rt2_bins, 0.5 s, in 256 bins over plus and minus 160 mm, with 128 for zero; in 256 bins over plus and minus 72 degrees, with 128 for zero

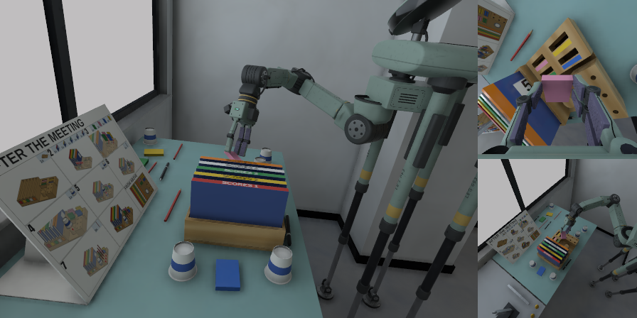R 684 153 924, 15 42 -90, -57 -70 -42, 50. Base. Camera 651 995 1269, 2 -91 -41, -99 -7 10

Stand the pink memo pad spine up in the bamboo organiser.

0 146 147 131 115 88 162 161 128 128 128
